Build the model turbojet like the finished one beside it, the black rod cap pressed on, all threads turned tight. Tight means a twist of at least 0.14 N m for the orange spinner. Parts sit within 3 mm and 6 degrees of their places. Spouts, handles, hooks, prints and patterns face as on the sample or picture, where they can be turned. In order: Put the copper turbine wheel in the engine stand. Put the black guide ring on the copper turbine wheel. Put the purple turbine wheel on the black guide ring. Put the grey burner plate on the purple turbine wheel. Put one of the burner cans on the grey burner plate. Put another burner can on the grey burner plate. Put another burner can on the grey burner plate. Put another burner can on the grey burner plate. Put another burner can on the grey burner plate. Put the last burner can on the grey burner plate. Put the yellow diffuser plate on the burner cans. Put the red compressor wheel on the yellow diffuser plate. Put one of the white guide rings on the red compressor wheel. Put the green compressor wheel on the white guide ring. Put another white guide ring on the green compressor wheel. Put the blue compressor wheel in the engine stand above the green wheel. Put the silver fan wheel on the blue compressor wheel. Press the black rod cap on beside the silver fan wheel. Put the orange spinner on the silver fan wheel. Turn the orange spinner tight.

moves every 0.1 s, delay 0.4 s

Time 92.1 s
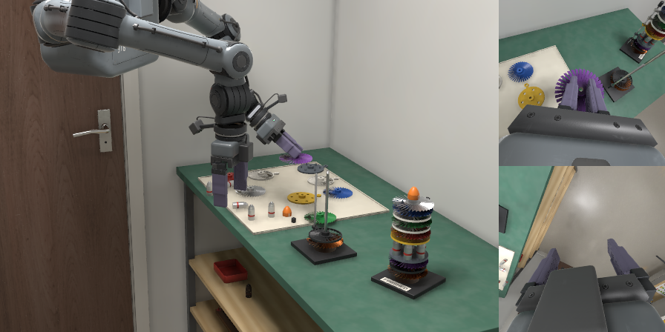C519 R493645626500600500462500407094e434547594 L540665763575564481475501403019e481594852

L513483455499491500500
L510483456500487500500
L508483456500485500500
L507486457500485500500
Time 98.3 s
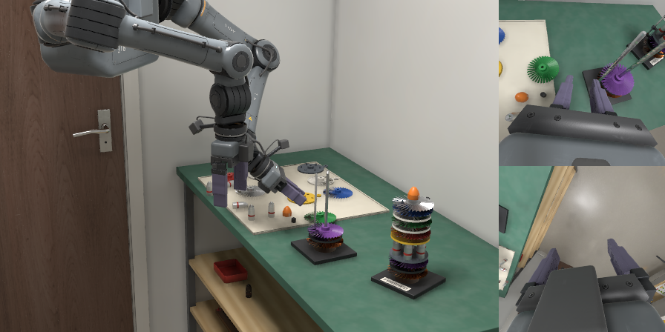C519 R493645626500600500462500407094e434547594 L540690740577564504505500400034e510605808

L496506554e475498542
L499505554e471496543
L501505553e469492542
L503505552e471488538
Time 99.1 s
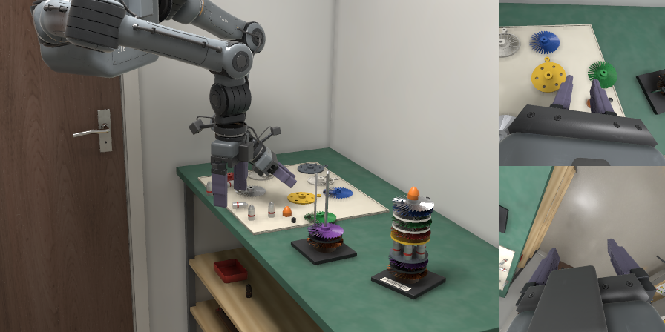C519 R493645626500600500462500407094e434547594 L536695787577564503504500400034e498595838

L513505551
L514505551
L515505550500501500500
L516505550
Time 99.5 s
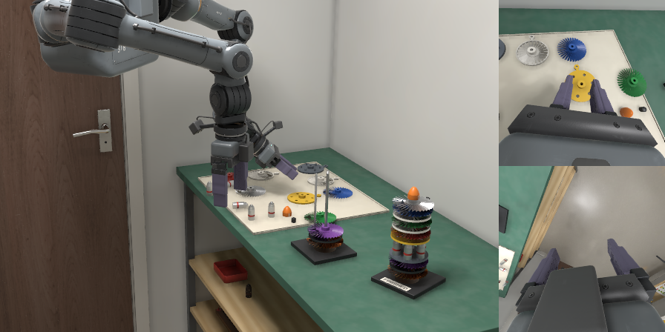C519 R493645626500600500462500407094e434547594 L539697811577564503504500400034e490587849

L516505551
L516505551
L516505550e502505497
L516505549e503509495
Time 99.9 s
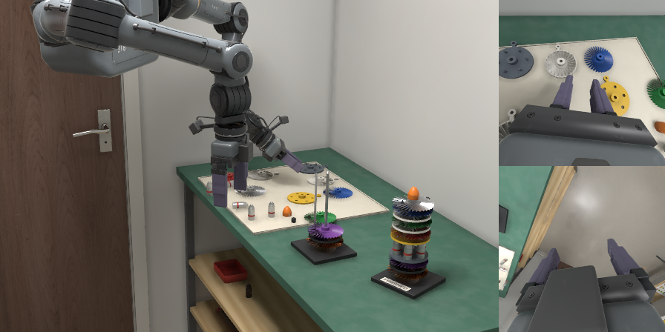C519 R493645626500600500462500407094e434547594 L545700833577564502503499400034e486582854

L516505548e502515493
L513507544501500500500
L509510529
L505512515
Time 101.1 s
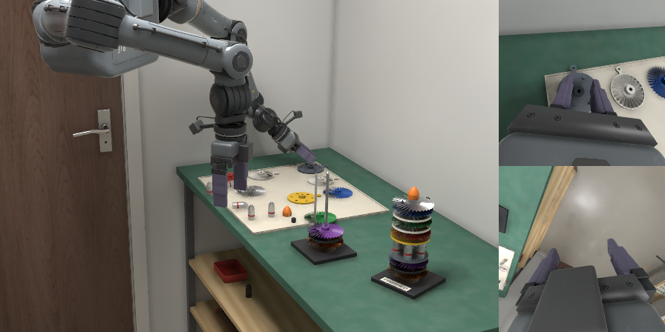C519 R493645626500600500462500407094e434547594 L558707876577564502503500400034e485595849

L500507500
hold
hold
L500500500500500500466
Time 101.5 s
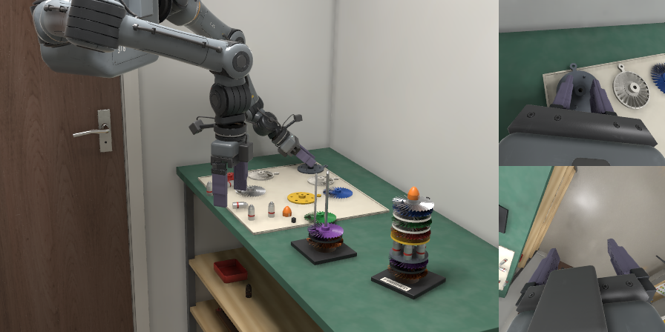C519 R493645626500600500462500407094e434547594 L558711876578563501500501400034e484602845

hold
hold
hold
hold
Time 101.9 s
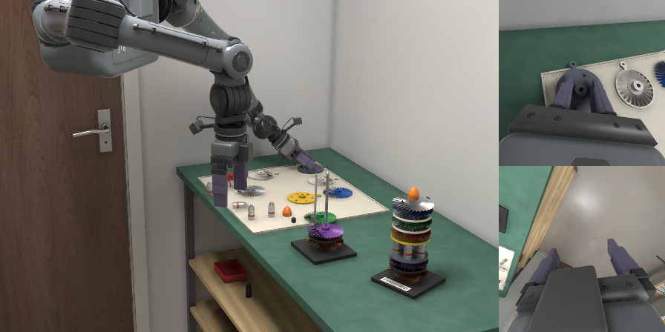C519 R493645626500600500462500407094e434547594 L558713876578562500499501400034e482606843

hold
L500499500
L500493500
L500485501500500501500
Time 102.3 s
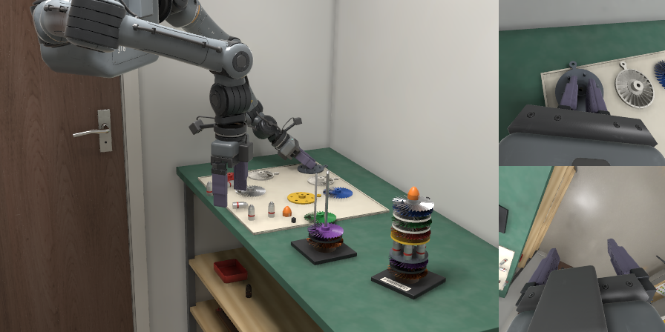C519 R493645626500600500462500407094e434547594 L558713876578562500499501400020e482606843

L502478500499500502500
L503476496499500502500
L507477485499498501500
L511478472500496500500
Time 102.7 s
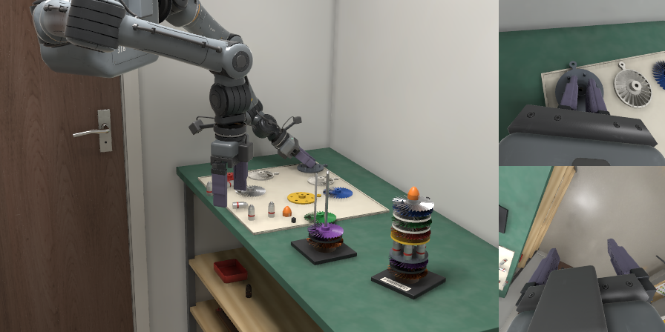C519 R493645626500600500462500407094e434547594 L558711876578563500499501400019e483604844

L515478462500495500500
L518477457499495500500
L519476456499495500500
L518476456500494500500
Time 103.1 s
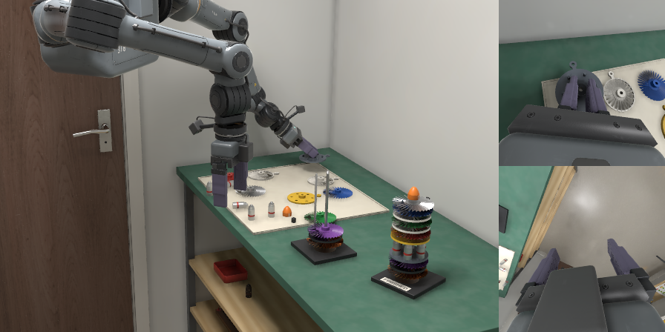C519 R493645626500600500462500407094e434547594 L560701871577564501502500400019e486588851

L518476456500494500500
L519477456500494500500
L519477457500494500500
L518477456500494500500
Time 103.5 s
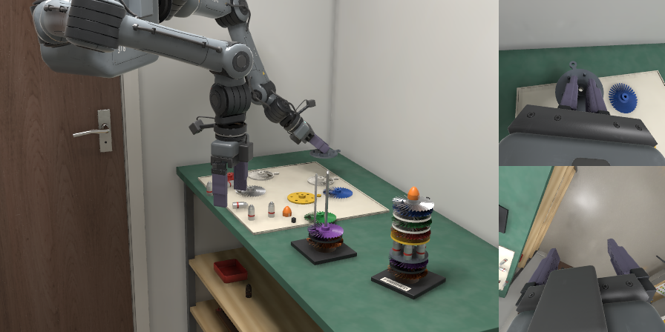C519 R493645626500600500462500407094e434547594 L568690853577564508510500401019e487576855

L518477457500494500500e514496491
L518476456500494500500
L519476456500494500500
L518478457500494501500
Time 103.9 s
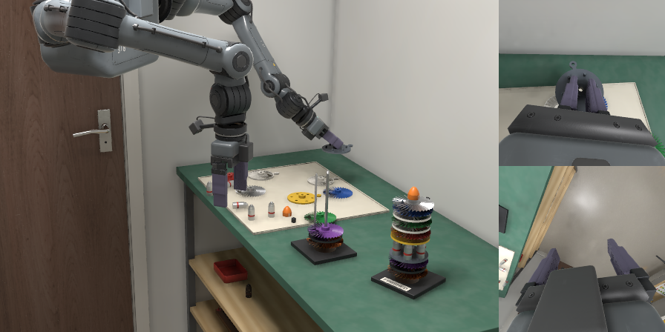C519 R493645626500600500462500407094e434547594 L576680833575564515519500402019e489573855

L518477457500494500500
L518476456500494500500
L518477456500494500500
L518477457500494500500
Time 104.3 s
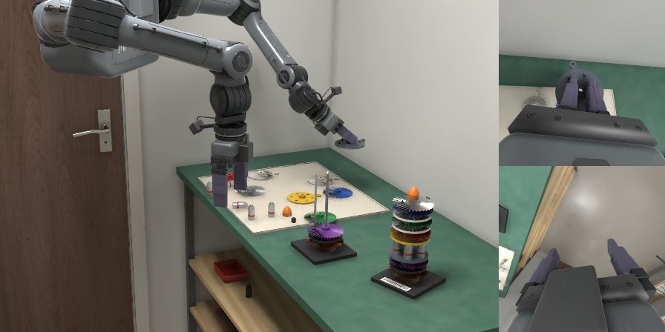C519 R493645626500600500462500407094e434547594 L584670814574564522528500404019e496573850

L517477457500494501500
L517477457500494501500
L517478458500494500500
L515479461501495500500
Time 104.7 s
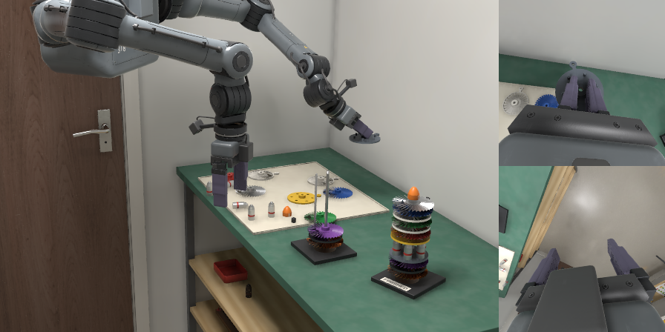C519 R493645626500600500462500407094e434547594 L593659795572564528537500407019e506576839

L511484470501496500500
L508490481500497500500
L504495492
hold
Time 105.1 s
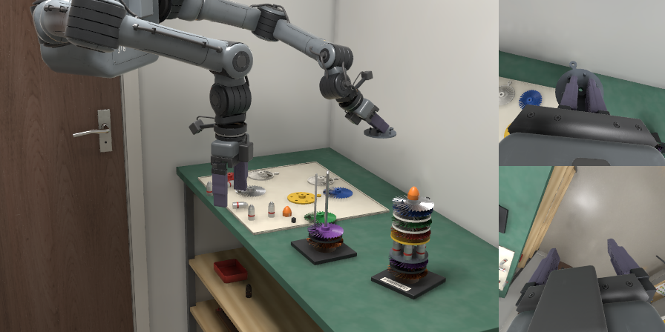C519 R493645626500600500462500407094e434547594 L600649776569564534545499411019e517581821

hold
hold
hold
B501497502
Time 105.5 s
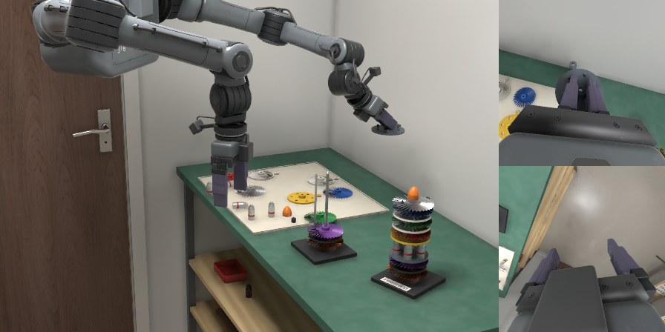C519 R493645626500600500462500407094e434548594 L603645769567564536548500412019e521583809

B502492506
B503485511
B504479516
B505473521
L500500499 B507468525
B508462529
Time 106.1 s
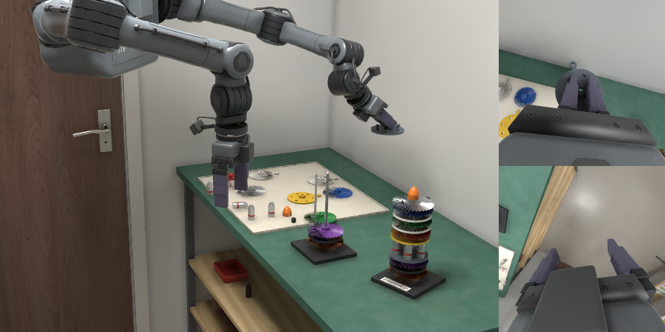C519 R494645625500600500463500407094e435548593 L603645769567564537548500413019e520583809

B509457532
B510453536
B511448539
B512444542
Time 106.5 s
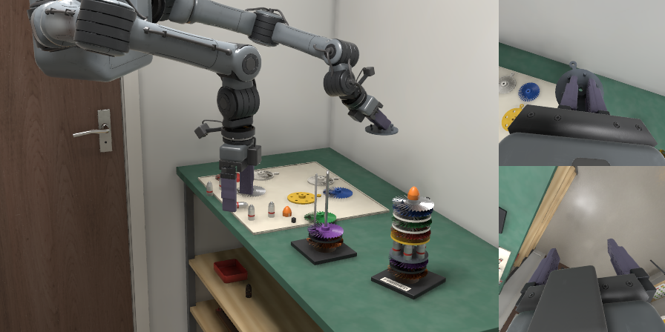C519 R498645619500600500469500405094e441548583 L598645769565564541554500416019e513583804

B513441545
B514438547
B515435549
B515433551
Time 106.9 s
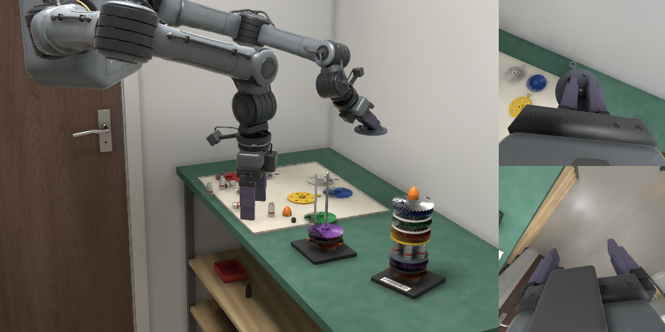C519 R507645609500600500480500402094e454548567 L590645769560564548563500422019e501583794

B516432552
B516431553
B516430553
B516430554
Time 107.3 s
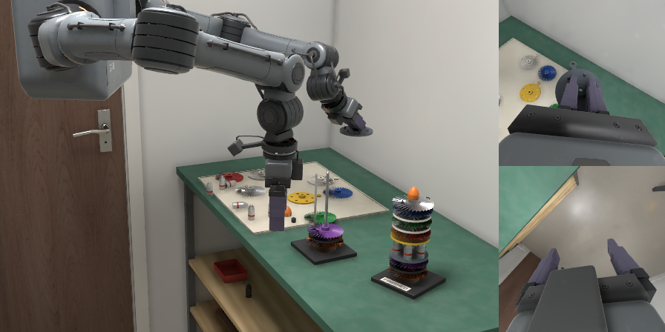C519 R520645596500600500494500400094e474548547 L578645766552564556573499432019e488583778

B516431553
B516432552
B515433551
B515435549
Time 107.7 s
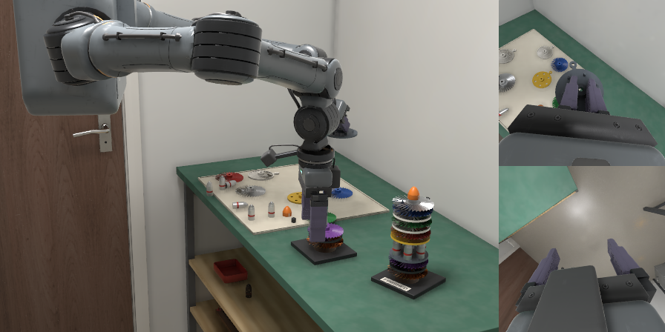C519 R537645584500600500510500401094e499547528 L567645761543564564583500445019e475583759

B514438547
B513441545
B512445543
B511448540
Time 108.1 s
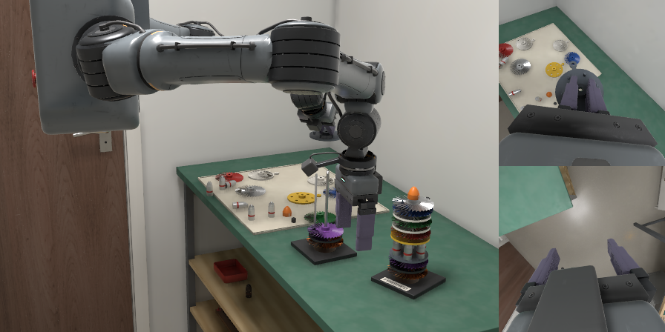C519 R555645575500600500526500404094e527548514 L556645755532564570591499459019e466583738

B510452536
B509457532
B508463528
B507468525
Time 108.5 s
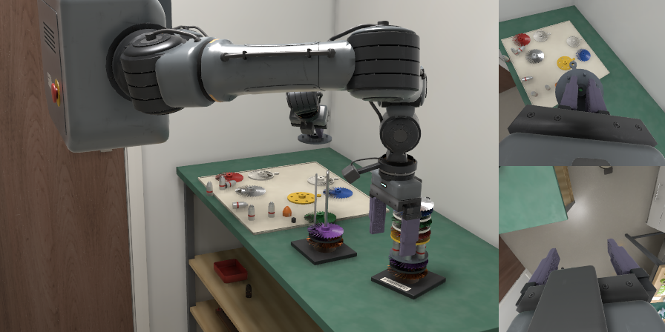C519 R572645570500600500540500408094e552548505 L547645748522564573596499472019e461583718

B505473521
B504479516
B503485511
B502491507
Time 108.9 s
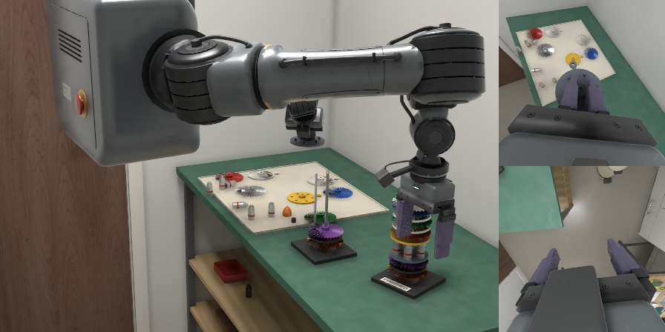C519 R584645567500600500549500413094e572548501 L542645742514564575598499482019e459583704

hold
hold
L500500499
L502501494
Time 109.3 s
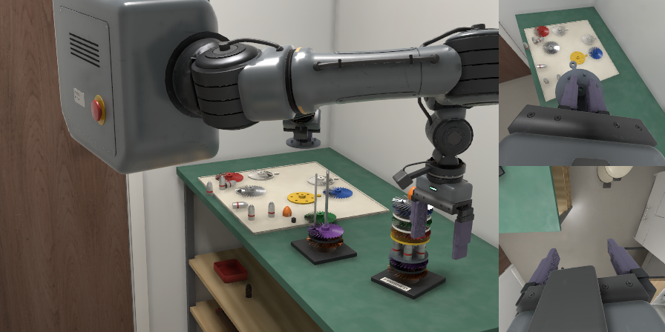C519 R591645567500600500553500415094e582548500 L539645739510564576599499487019e458583696

L505501488500499500500
L507501482500498500500
L508502478500497500500
L508503477500497500500e517519485
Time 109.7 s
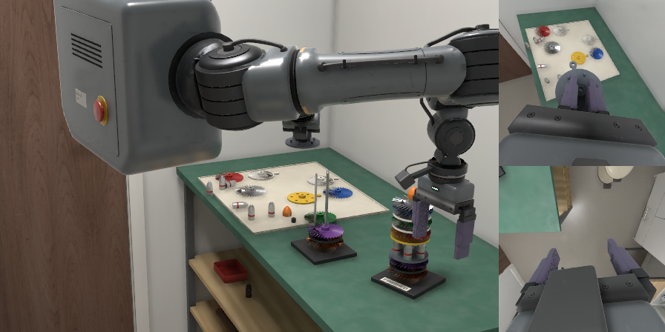C519 R591645567500600500554500416094e583548500 L539645739510564576599500488019e458583696

L511502477e509537479
L507503481500498500500e501549474
L502504486e498539477
L502502487501498500500e502525482
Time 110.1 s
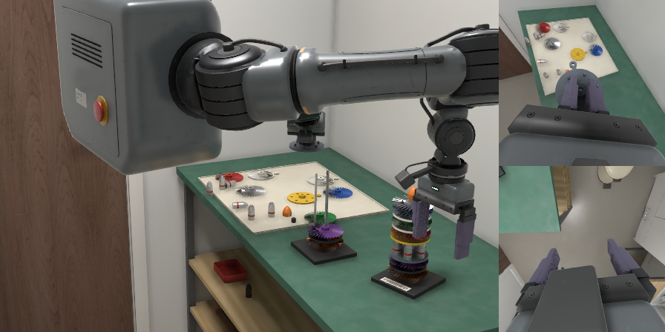C519 R591645567500600500554500416094e583548500 L542646732508564576600499490019e464586693

L505500486501498500500e506518482
L506501484e506516483
L508503477501498500500e507520478
L512504465500496500500e508523472
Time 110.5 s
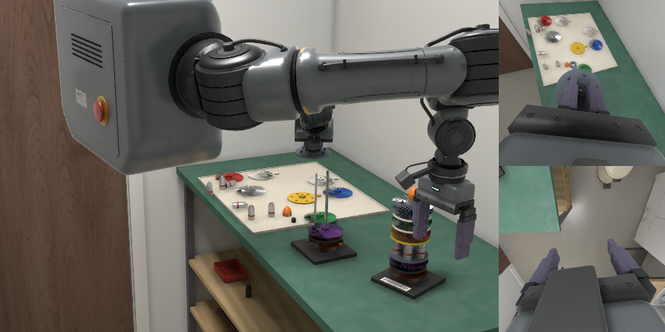C519 R591645567500600500554500416094e583548500 L545647723506565576600499493019e466603683

L514505457500495500500e508520473
L514504458501496500500e510513477
L512503467500497500500e511507482
L509503478500498500500e509503487
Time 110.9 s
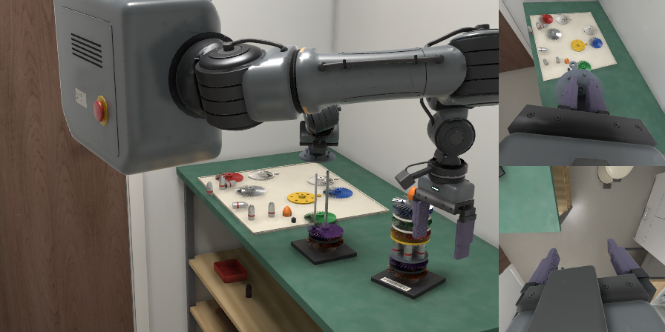C519 R591645567500600500554500416094e583548500 L548648716503564577600499496019e469611674

L504502489
hold
hold
hold
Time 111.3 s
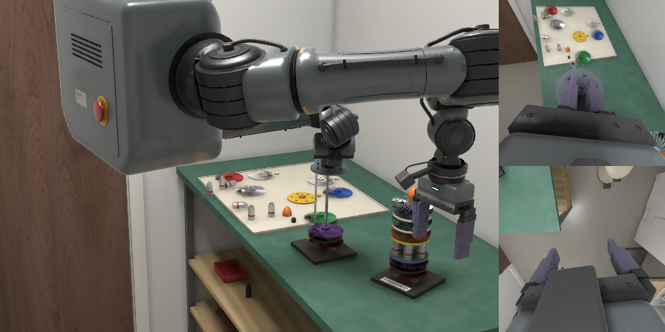C519 R591645567500600500554500416094e583548500 L554650698498564576600500502019e474617664

L500500506
L500500515
L500499528
L499499537
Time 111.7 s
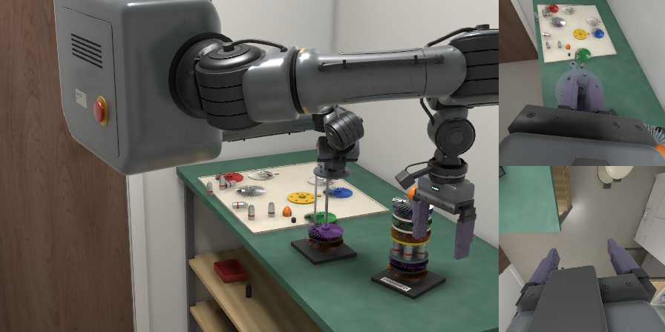C519 R591645567500600500554500416094e583548500 L555650696498564577600500503019e475618662

L499500537
L499502530
L500506518
L500509507
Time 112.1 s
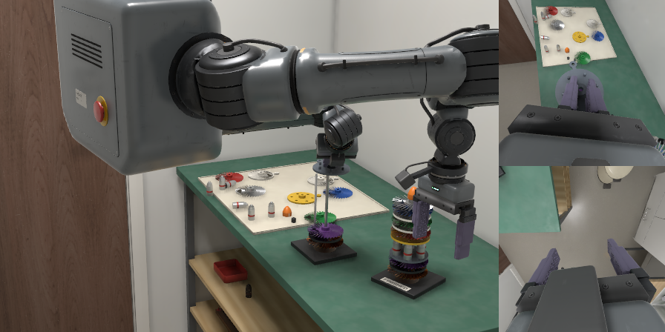C519 R591645567500600500554500416094e583548500 L555650704498564577600500503019e475615666

L500507502
hold
hold
hold
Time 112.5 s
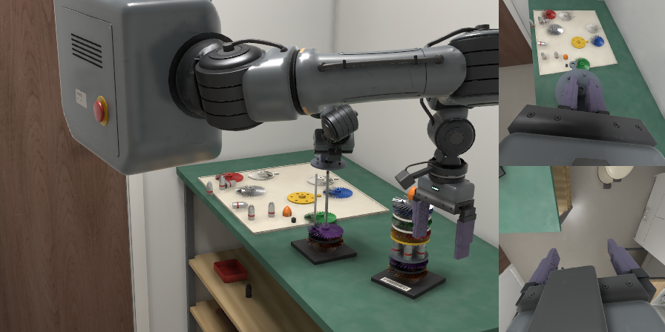C519 R591645567500600500554500416094e583548500 L554652715498564577600500503019e474607675

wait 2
L500499499
L500499498
L500500499500499500500
hold
L500500500500500500500
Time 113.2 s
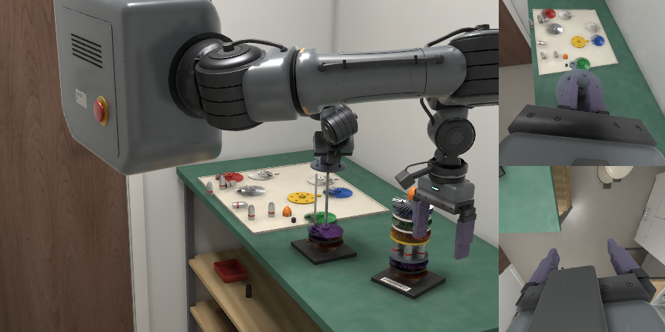C519 R591645567500600500554500416094e583548500 L554653716498564577600500503019e474606675

hold
L500501500
L500503501
L500505501
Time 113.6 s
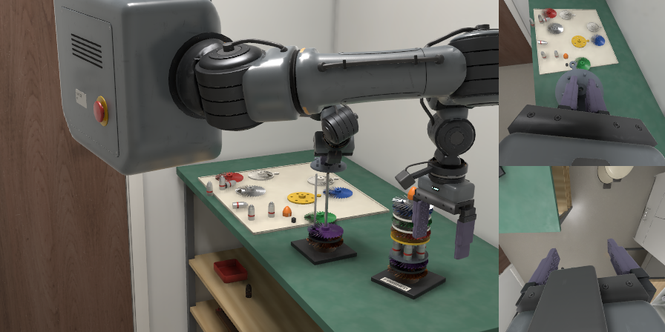C519 R591645567500600500554500416094e583548500 L554653715497564577600500504019e474607675

L500505501
L500505500
L500505501498500500500
L500505501496500500500
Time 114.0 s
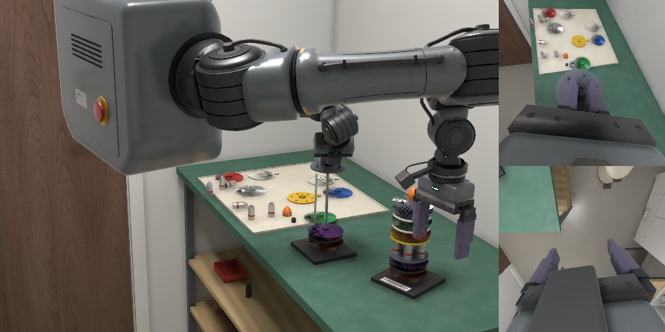C519 R591645567500600500554500416094e583548500 L554654715497564577600500504019e474606675

L500505501495500499500
L500505500495500499500
L500504501497500500500
L501503500
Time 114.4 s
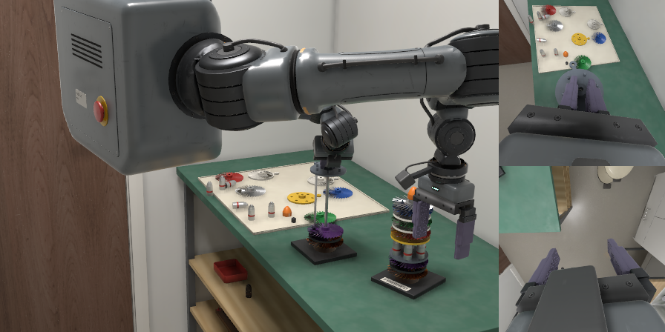C519 R591645567500600500554500416094e583548500 L554656716497566575600500504019e474606675

L500503500502500500500
L500504500504500500500
L500504499505500500500
L500504499504500500500
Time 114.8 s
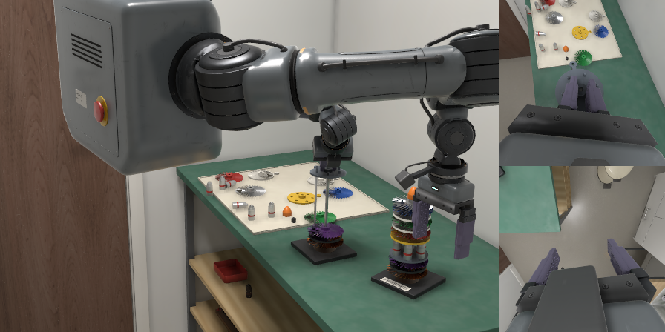C519 R591645567500600500554500416094e583548500 L554658716498570571600499504019e474606675

L500504500503500500500
L500505500
L500505500
L501505500
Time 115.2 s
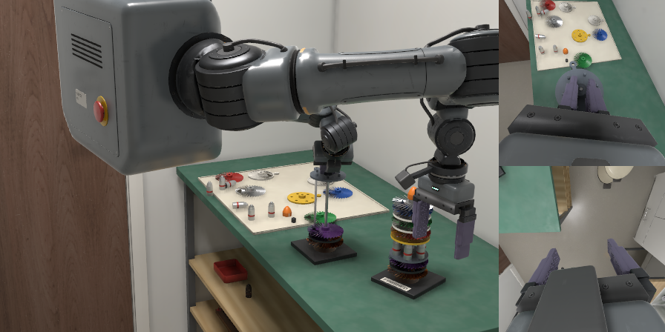C519 R591645567500600500554500416094e583548500 L554660716498566575600499504019e474605676

L501505500
L500505500
L500505500
L500505500
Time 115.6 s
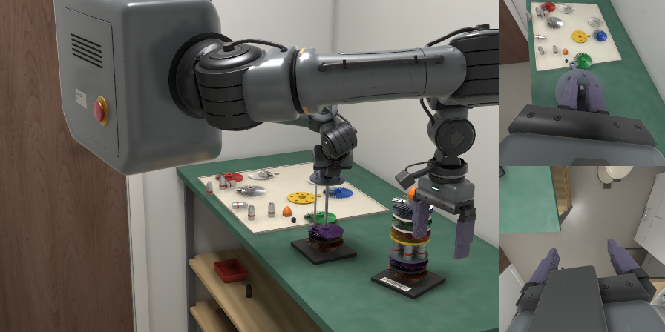C519 R591645567500600500554500416094e583548500 L554662716497564577600499504019e475605676

L501504500
hold
hold
hold
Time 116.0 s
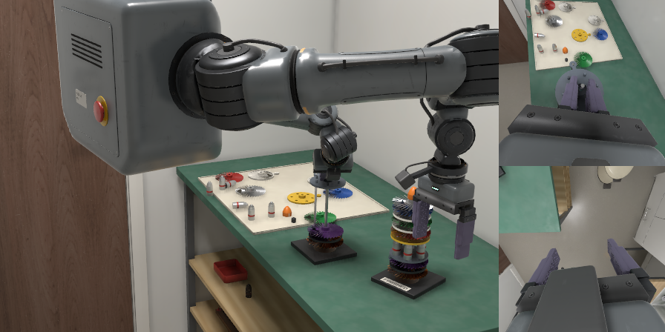C519 R591645567500600500554500416094e583548500 L554665716497564576600499504019e475605676

L500507500
L500516500
L501524500
L501530500
L501532500
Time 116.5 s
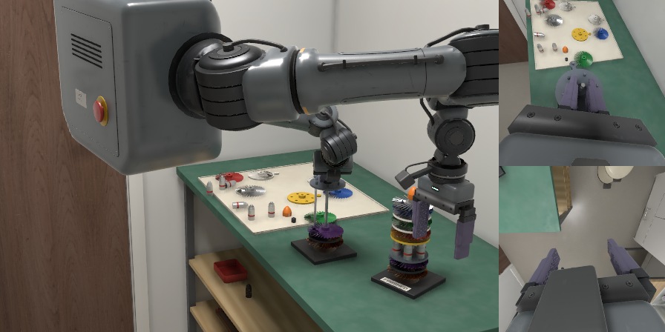C519 R591645567500600500554500416094e583548500 L554666716497564576600500504019e476604676

L501532499
L501533499
L501532499
L501525500
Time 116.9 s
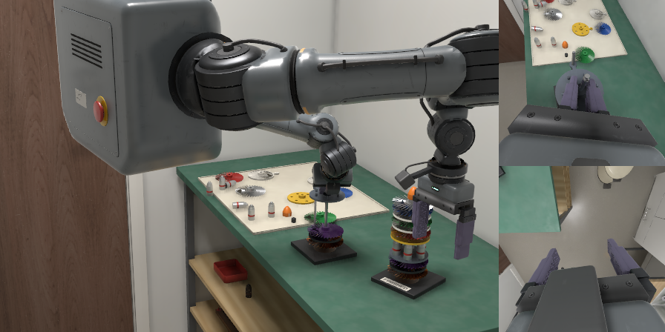C519 R591645567500600500554500416094e583548500 L554676716497564577600500504019e478604674

L501518500500500500515
L501509500
hold
hold
